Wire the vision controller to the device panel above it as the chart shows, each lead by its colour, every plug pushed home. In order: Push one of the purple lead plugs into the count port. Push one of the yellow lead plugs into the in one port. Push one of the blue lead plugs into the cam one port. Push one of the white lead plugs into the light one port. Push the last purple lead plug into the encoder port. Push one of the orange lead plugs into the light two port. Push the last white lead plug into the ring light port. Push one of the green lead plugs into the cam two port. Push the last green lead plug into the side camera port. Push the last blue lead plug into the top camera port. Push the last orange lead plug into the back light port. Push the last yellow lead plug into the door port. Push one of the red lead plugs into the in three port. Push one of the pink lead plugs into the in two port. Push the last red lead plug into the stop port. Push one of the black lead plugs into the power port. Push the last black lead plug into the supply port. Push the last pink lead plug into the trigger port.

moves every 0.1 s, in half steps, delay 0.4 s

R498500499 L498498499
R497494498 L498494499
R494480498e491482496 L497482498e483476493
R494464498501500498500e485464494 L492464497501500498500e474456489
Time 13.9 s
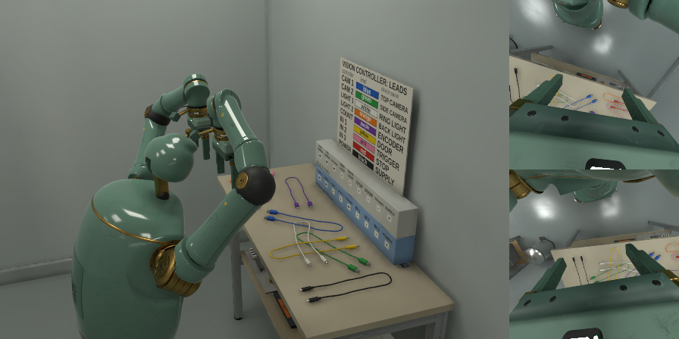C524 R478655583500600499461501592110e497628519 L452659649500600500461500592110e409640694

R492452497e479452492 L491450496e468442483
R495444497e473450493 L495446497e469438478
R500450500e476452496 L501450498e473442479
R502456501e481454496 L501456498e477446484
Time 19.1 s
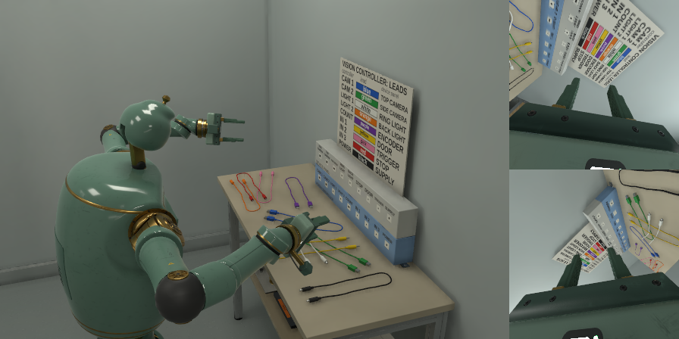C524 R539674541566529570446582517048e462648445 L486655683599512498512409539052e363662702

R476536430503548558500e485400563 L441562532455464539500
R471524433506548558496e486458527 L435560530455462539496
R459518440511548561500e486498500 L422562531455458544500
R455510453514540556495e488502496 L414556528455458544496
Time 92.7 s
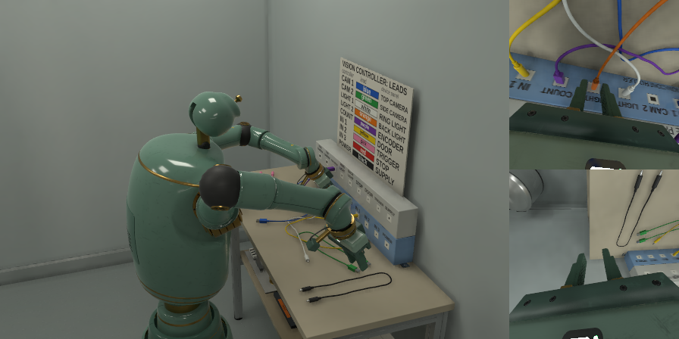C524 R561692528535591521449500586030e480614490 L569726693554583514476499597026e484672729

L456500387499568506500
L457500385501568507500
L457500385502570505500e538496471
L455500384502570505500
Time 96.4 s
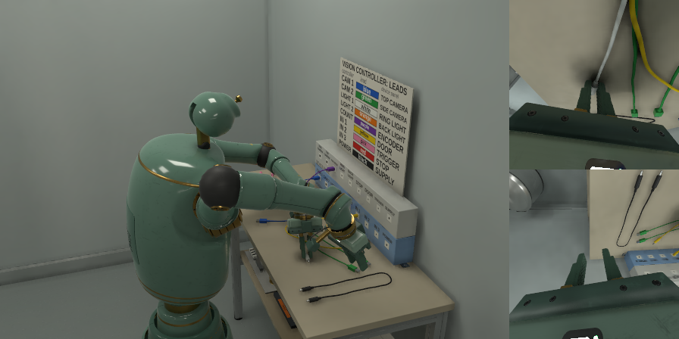C524 R561692528535591521449500586030e480615490 L537741613505591458599499511012e505684702

L518442566500462500500
L525448589499444502500
L530454600499436502500
L532458606502432501500
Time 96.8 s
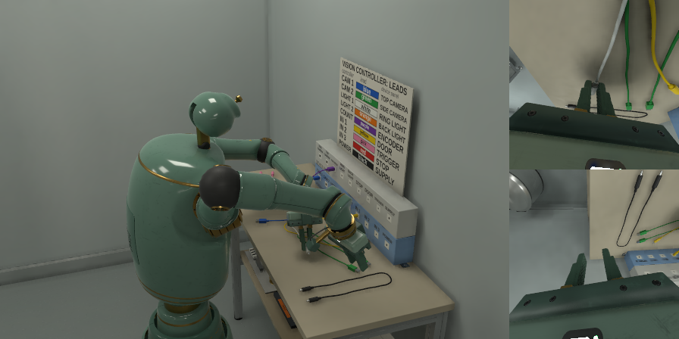C524 R561692528535591521449500586030e480615490 L537736615507591458599499514012e504680705

L532460606502430501500
L534462606502430501500
L534462606500430500500
L534462606500430500500
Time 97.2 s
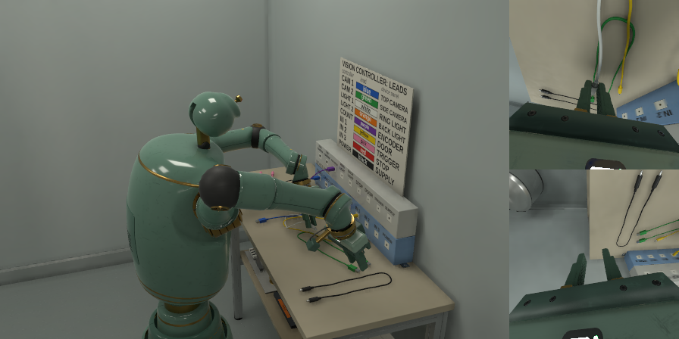C524 R561692528535591521449500586030e480615490 L543723636524590465583500556012e497670718

L532462606502430501500
L534462606502430501500
L536462603502432501500
L537466597502436501500
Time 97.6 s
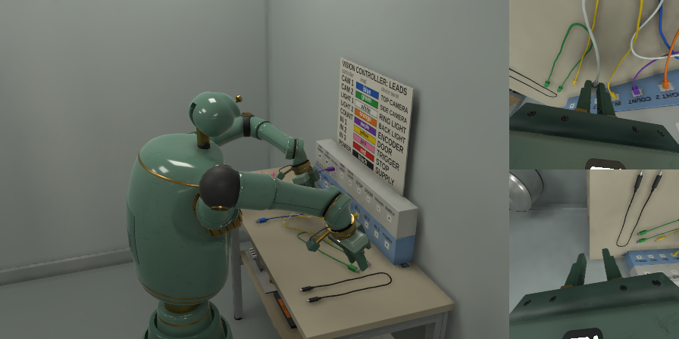C524 R561692528535591521449500586030e480615490 L551714660538590481543500590012e488662727

L541480579500450500500
L544494556500468500500
L538504533503484499500
L526508515
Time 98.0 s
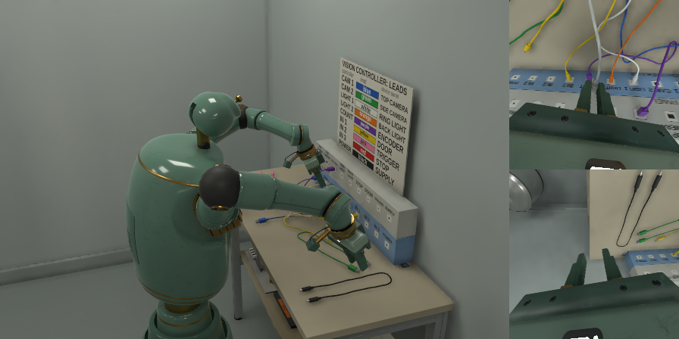C524 R561692528535591521449500586030e480615490 L559706683542591503492500600012e483655730

L513506501
hold
hold
hold
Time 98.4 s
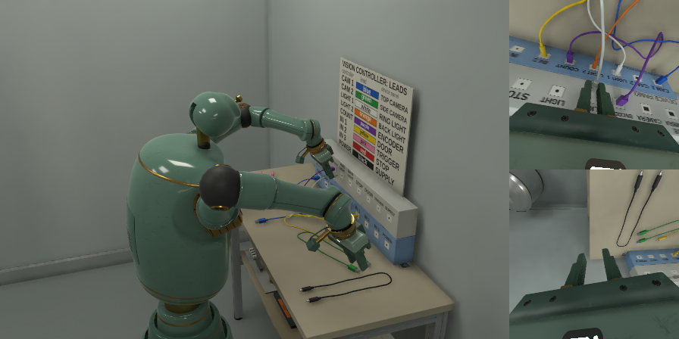C524 R561692528535591521449500586030e480615490 L567705694540591513471500596012e485653728

hold
L500498500
hold
hold
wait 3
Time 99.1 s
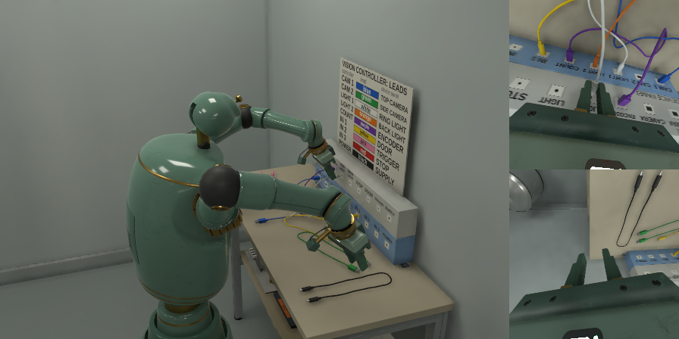C524 R561692528535591521449500586030e480615490 L568706694541591513471499596012e486653728

L502500501
L504500502
L506498501501500498500
L508498502
L510498502
L510500502
L509500504
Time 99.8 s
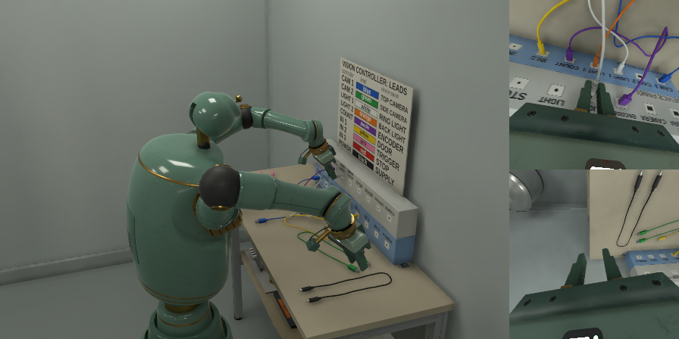C524 R561692528535591521449500586030e480615490 L569706694541590513471499596012e486654728

L510500502
L512500503
L514500504
L517500506
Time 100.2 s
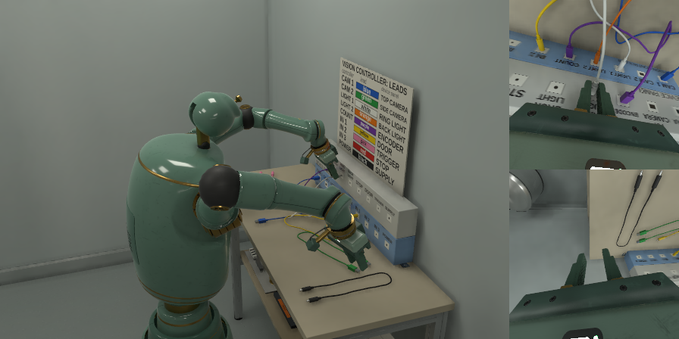C524 R561692528535591521449500586030e480615490 L571706695541590513471499596012e487654727

L519500507
L517500506
L502500501501500498500
hold
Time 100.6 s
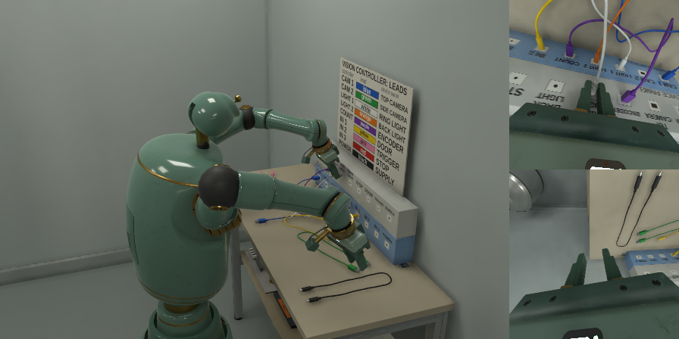C524 R561692528535591521449500586030e480615490 L572706695540591513471499596012e488654726

hold
hold
hold
hold
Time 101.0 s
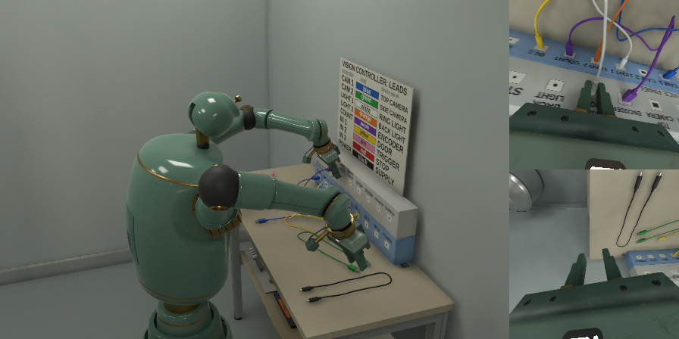C524 R561692528535591521449500586030e480615490 L573706695540591513471499596012e489654725

L500500500500500500500
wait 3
L500500500500500500515
L500500500500500500514
hold
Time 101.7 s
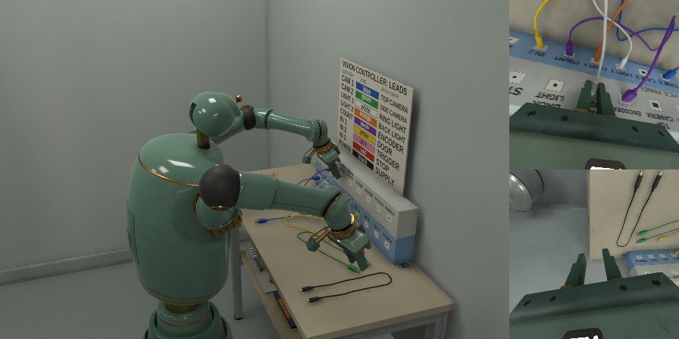C524 R561692528535591521449500586030e480615490 L573706695540591513471499596012e489654726

hold
L498494499
L493484497
L485476489501502498500
L482474467501510498500
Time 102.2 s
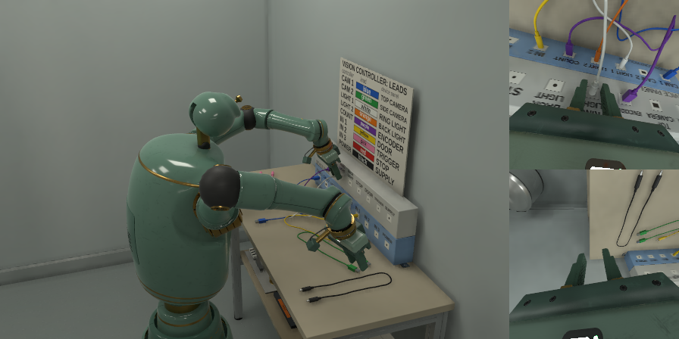C524 R561692528535591521449500586030e480615490 L573706695540591513471499596026e489654726

L487484439499520497505
L500506405500534496500
L512530380501546494500
L518542367499550493500
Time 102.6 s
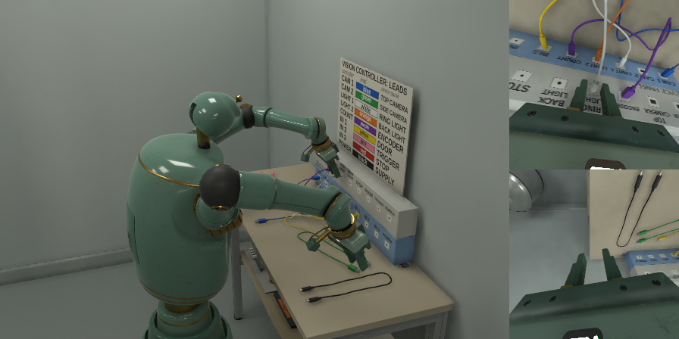C524 R561692528535591521449500586030e480615490 L571702693541590513473499596026e488653726

L520544363499552493500
L520546362497554492500
L520546362497554492500
L520546362497552492500e544546430
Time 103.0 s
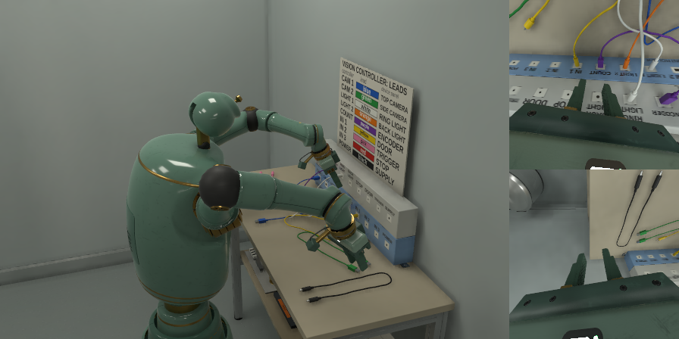C524 R561692528535591521449500586030e480615490 L572705671546589500501499600031e493654722

L521546360494552493504e541546422
L520546362494552493500
L517548373494550493500
L514554399494540495500
